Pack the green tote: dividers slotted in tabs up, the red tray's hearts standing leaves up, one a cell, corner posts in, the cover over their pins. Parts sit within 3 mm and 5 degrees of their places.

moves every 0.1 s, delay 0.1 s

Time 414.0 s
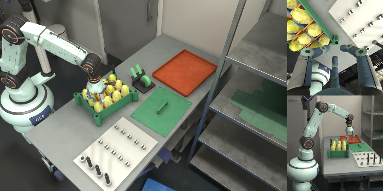C548 R441731450500600501460501409032t500476646i520512647m479512646e362637468

R494503446499505500500
R495504446499505500500
R495504447499505500500
R494505448499505500500
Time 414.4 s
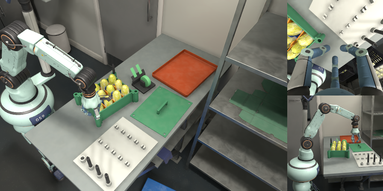C548 R438732427500600501453501412032t500476646i520512647m479512646e365640459

R494506449499504500500
R495508449499504500500
R495510449499505500500
R495513451500505500500
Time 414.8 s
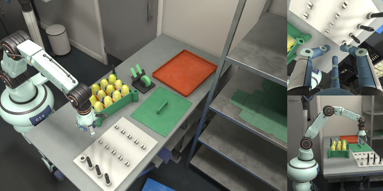C548 R436735405500600500447500415032t500476646i520512647m479512646e368646449

R495515454500504500500
R496519462499504500500
R497520474499503500500
R498516487
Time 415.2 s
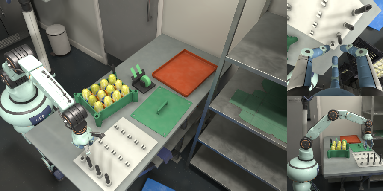C548 R434742382500600501441501420032t500476646i520512647m479512646e372655438

R500510495
R500504499
hold
hold
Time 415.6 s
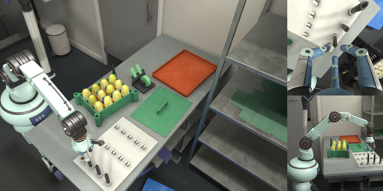C548 R433747379500600500440500420032t500476646i520512647m479512646e373658435

hold
hold
R500503500
R500507500
R500513500
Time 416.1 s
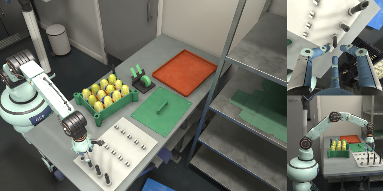C548 R433748379500600500440500420032t500476646i520512647m479512646e373658435

R500517500
R500520500
R500521500
R500520500
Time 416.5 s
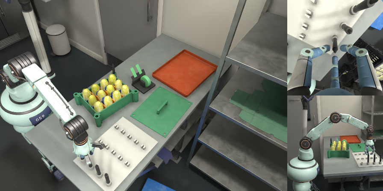C548 R433754379500600500440500420032t500476646i520512647m479512646e374660434

R500517500t500504500i496497500m504498500
R500511500
R500505500t500504500i496497500
Rt500504500i496497500m504498500
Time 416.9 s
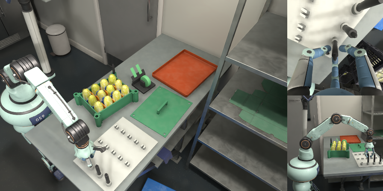C548 R433761379500600500440500420025t500480646i517510647m482510646e376663433

Rt500504500i496498500m504498500
R500500500t500504500i495498500
Rt500504500i495498500m504498500
Rt500504500i495497500m504498500
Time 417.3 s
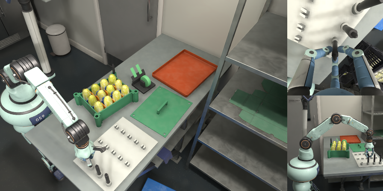C548 R433762379500600500440500420016t500484646i513508647m486508646e376663433

Rt500502499i496498498m503498499
R500500500t500508496i489493493m511494494
R500495500t500513492i482489487m518490488
R500488501t500515491i480489486m520489486
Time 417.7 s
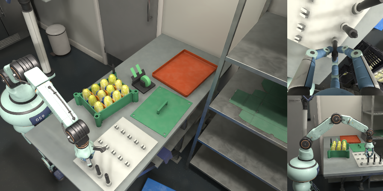C548 R433761379500600500440500420013t500485646i512506647m487507647e376663433

R499476504t500515492i481489487m519489487
R497467508i481490488m518490488
R493464518500498500500
R490465529500497500500
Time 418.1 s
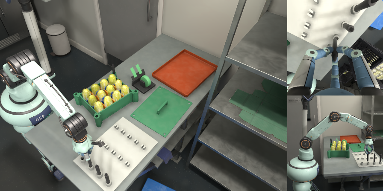C548 R432750381500600500440500420011t500486646i511506646m488507646e373658436

R488469538500497501500
R486475542500497501500
R485479545501497500500
R484481547501497500500
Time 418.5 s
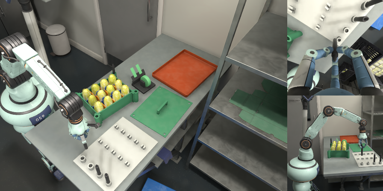C548 R427738398500600499444499417011t500486646i511506646m487507646e365645447

R484484548501497500500
R484486548501497501500
R484487548501497501500
R484488548500497500500
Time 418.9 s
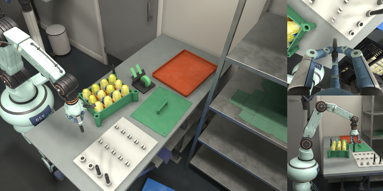C548 R420731418500600500448500415011t500486646i511506646m487507646e354634460

R483489549500497500500
R483489550501497501500
R483490550501497501500
R483491549501497500500
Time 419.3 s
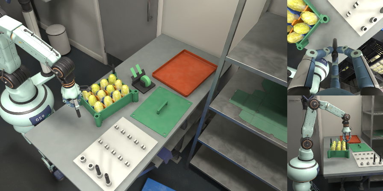C548 R413727437500600499451499413011t500486646i511506646m487507646e341628471

R483492549501497500500
R484493550501497500500
R484494550501497501500
R484495549502497501500
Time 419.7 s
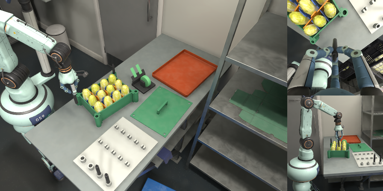C548 R406723458501600499455499411011t500486646i511506646m487507646e328626477

R484496549502497500500
R484499548501497500500
R486504544501497500500
R489510537501497501500
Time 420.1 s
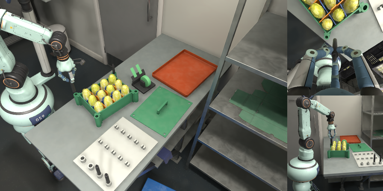C548 R398722482501600499460499408011t500486646i511506646m487507646e318625476

R493517524
R496521513
R499516505
R500509502
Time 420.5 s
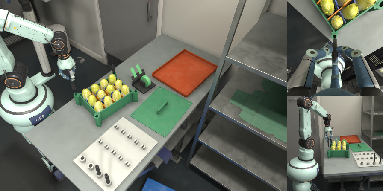C548 R395729490500600499462499408011t500486646i511506646m487507646e320625475

R500504500
hold
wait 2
Rt500514493i481491488m518489488
hold
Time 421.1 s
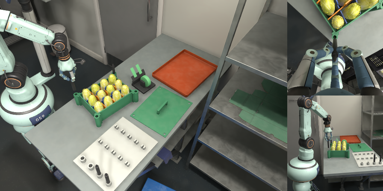C548 R395731491500600500462500408011t500486646i511506646m487507646e321625475

hold
R500502500
R500505500
R500508500501500499500
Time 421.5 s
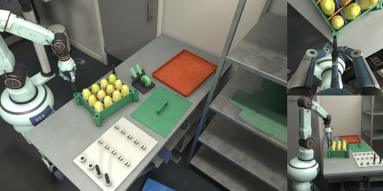C548 R395731491500600500462500408011t500486646i511506646m487507646e321625475

R499511500
R499513500
R500514500
R500514500
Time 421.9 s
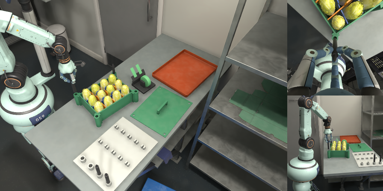C548 R395736491500600501462501408011t500486646i511506646m487507646e323625475

R500512500
R500508500
R500506500
R500504500
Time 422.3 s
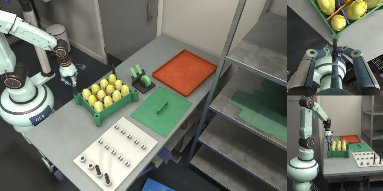C548 R395740491500600501462501408011t500486646i511506646m487507646e326625476

R500503500
hold
hold
hold
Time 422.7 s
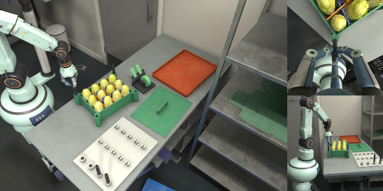C548 R395742491500600501462501408011t500486646i511506646m487507646e327626476

R500503500
R500508500
R500513500
R500517500
R500516500
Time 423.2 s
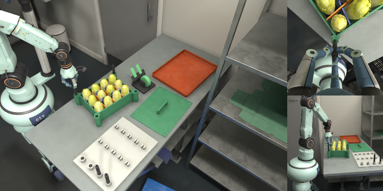C548 R395744491501600501462501408011t500486646i511506646m487507646e330626476

R500513500
R500509500
R500505500
hold
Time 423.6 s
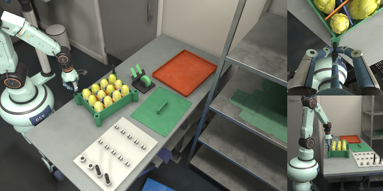C548 R395751491500600501462501408011t500486646i511506646m487507646e335626477

hold
R500500500
hold
Rt500511495i486492492m515492491
Rt500504499i495497498m505497498
Rt500499500i501501500m499500500
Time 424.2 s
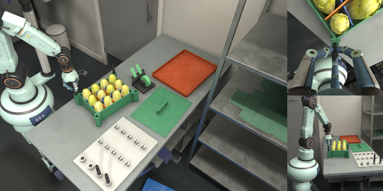C548 R395752491501600501462501408012t500486646i511506646m487507646e335626477

Rt500497500i502502500m497502500
Rt500496499i503502499m496502499
hold
Rt500498500i504502500m498501500
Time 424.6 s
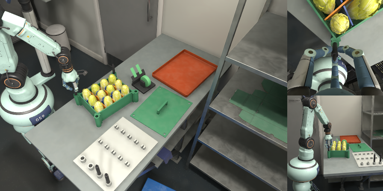C548 R395752491501600501462501408019t500482646i514508646m484509646e335626477

Rm499501501
R500499500t500499501i503502501m499501501
R500495500t500499501
R500489500
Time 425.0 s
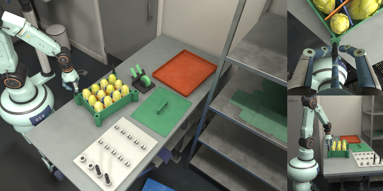C548 R395751491501600501462501408024t500480646i517510646m482510646e335626477

R501479498t500499500
R502472493t500496500i503502500m497502500
R506471484500501500500
R511474474500502500500
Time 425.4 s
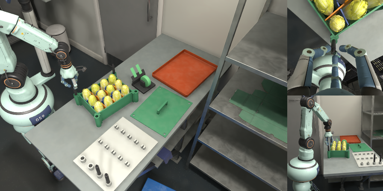C548 R395742488501600501462501408028t500478647i519511647m481511646e328626476

R516481464500503501500
R518487457499503501500
R519491454499503500500
R520493452499503500500
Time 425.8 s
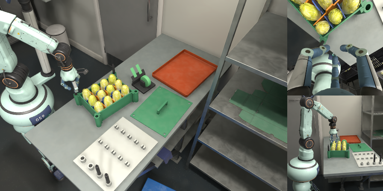C548 R401734475500600501458501409032t500476647i520512647m479512646e327626477

R520495452499502500500
R520497452499502500500
R520498451499503500500
R520499453499503500500
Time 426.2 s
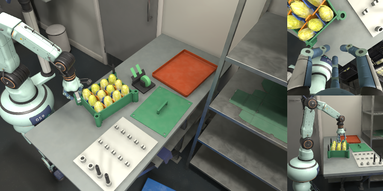C548 R411731452500600501454501411032t500476647i521512647m479512646e337627474

R520499452499503500500
R520500453499503500500
R520501452499503500500
R520502453498503500500
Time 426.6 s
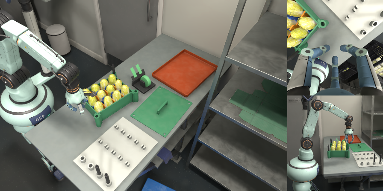C548 R418731433500600501451501413032t500476647i521512647m479512646e348631467

R520502453
R519502454499502499500
R519504454499503499500
R520505453499503500500
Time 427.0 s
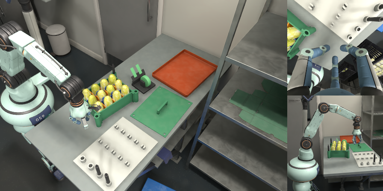C548 R428732410500600500447500415032t500476647i521512647m479512646e359638457

R520505454499503500500
R520506453499503500500
R519509453499503500500
R519511454500503499500
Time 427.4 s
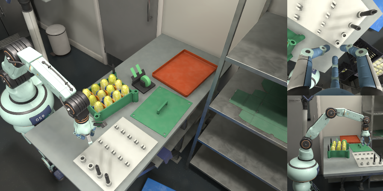C548 R437734390499600500443500418032t500476647i521512647m479512646e370649445

R518514457500503499500
R517518461499502500500
R513521470499502500500
R509521480
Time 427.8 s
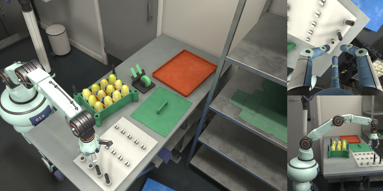C548 R443740374499600501441500420032t500476647i521512647m479512646e379668431

R504514490
R501507497
hold
R501500500
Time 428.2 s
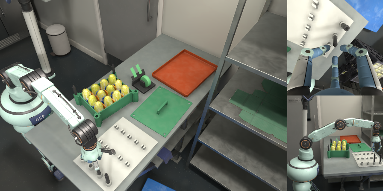C548 R445747368499600500440500420032t500476647i521512647m479512646e382677427

hold
hold
R500500500
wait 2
R500503500
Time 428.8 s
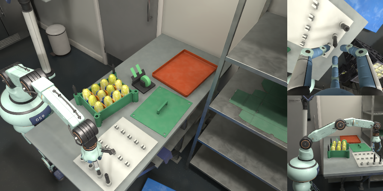C548 R446747368500600500440500420032t500476647i521512647m479512646e382677427

R500507500
R500513500
R500517500
R501520500
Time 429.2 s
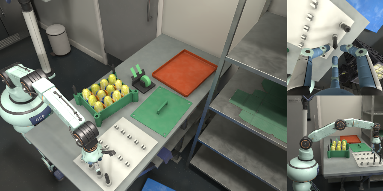C548 R446751368500600500440500420032t500476647i521512647m479512646e382678427

R500521500
R500521500
R500517500t500505500i496497500m504498500
R500511500
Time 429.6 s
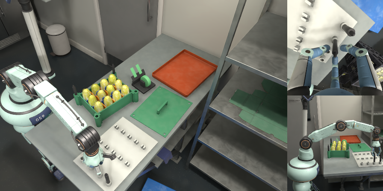C548 R446759368500600500440500420032t500476647i521512647m479512646e383680426

R500506500t500505500i496497500
Rt500505500i495497500m504498500
Rt500505500i495498500m504498500
Rt500505500i495497500m504498500
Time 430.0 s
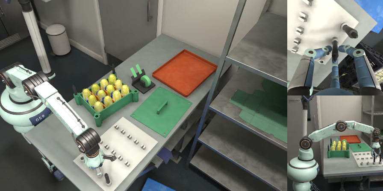C548 R446762368500600500440500420020t500483647i515509647m484509646e384681426

Rt500505500i495497500m504498500
Rt500501499i498499499m501499499
Rt500506497i491495495m508495496
R500499500t500512493i484491489m516491490
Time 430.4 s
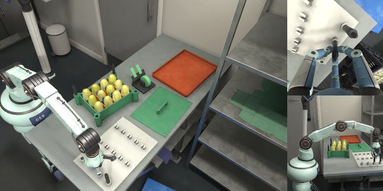C548 R446762368500600500440500420015t500486647i513507648m486508647e383681426

R500495500t500516491i480488486m520489487
R500488500i481489487
R501477503m519489488
R503468508i481490488
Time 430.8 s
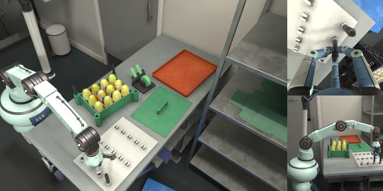C548 R446758368500600500440500420011t500487646i511506646m487508646e383680426

R506465519500498500500
R509467528
R512472536500498500500
R514477541500497500500
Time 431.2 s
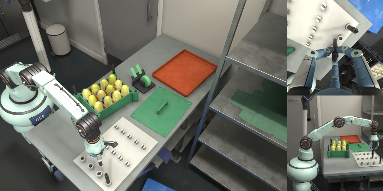C548 R449744378500600500441500419011t500487646i511506646m487508646e382672431

R514481544500497500500
R515483545500498500500
R515485545501498500500
R515487546501497501500
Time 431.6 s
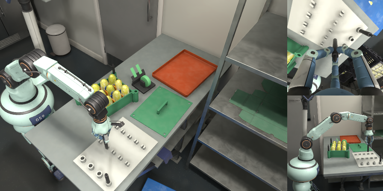C548 R455736397500600499444499417011t500487646i511506646m487508646e382662442

R516487548500497500500
R516488548500497500500
R515489547501497500500
R516490548501497500500
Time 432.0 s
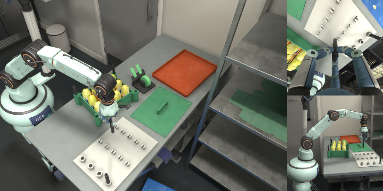C548 R462730417500600499448499414011t500487646i511506646m487508646e383657452

R517491548
R516491548500498500500
R516491548500497500500
R516492548501497500500
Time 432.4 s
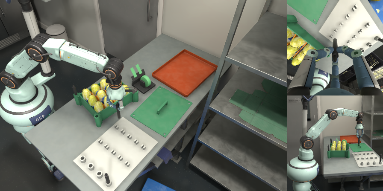C548 R469726438500600499451499413011t500487646i511506646m487508646e385655461

R516494548501497500500
R516494548501497500500
R516494548500498500500
R516495549500498500500
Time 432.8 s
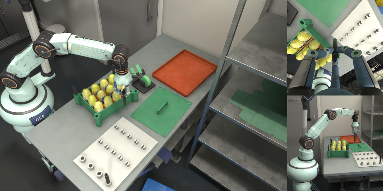C548 R475724456500600500455499411011t500487646i511506646m487508646e389657469

R516496548500497500500
R516497547501497500500
R516498547501497500500
R515500547i480491488m518488488
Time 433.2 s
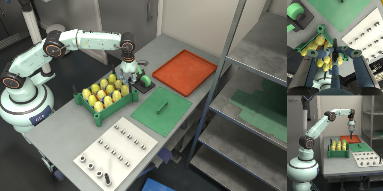C548 R482722477499600499458499409011t500487646i511506646m487508646e395663479

R514506542500498500500
R511513534500498500500
R508518522
R504519510501499499500
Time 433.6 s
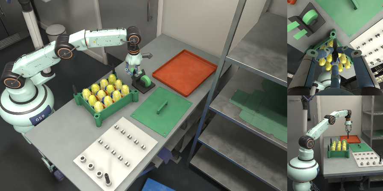C548 R488725497499600499461499408011t500487646i511507646m487507646e402673488

R501515503
R500508501
R500503500500500500500
hold
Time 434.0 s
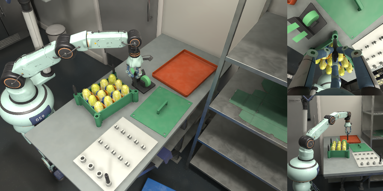C548 R489731498500600500462500407011t500487646i511507646m487507646e403674489

hold
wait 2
R500502500
R500505500
R501508499
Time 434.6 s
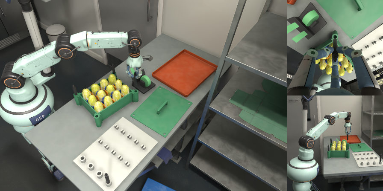C548 R489731498500600500462500407011t500487646i511507646m487507646e403674489

R501510499
R500513500500500499500
R500514500
R500513500
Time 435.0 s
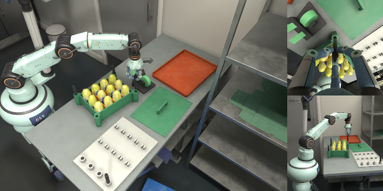C548 R489735498500600500462500407011t500487646i511507646m487507646e402673489

R500512500
R500509500
R500507500
R500504500
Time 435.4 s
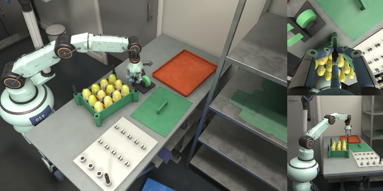C548 R489740498501600500462500407011t500487646i511507646m487507646e402673488

R500503500
hold
hold
hold
